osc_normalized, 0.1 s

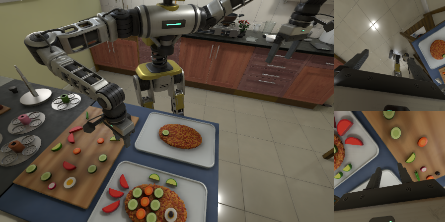R 411 -346 884, 0 0 -100, -89 -45 0, 45. L 439 322 1122, 0 0 -100, 0 -100 0, 110. Base. Camera 776 -356 1357, -65 34 -68, 42 90 5

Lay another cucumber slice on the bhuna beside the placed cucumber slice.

[0.006, -0.121, -0.016, 0.000, 0.000, 0.000, 0.19, 0.000, 0.000, 0.000, 0.000, 0.000, 0.000, -1.00, 0.000, 0.000, 0.000]
